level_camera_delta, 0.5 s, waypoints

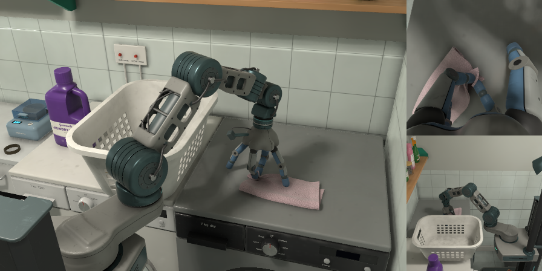R 145 790 1092, -8 98 -15, 52 17 84, 1, tips 0 -11 154, 97 0 156, 0 9 154, -97 0 156. Camera 811, -2 51 86, 100 3 0

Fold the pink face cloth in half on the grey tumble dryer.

R495498493490500504536t500481504i526500483m500519504r474500483
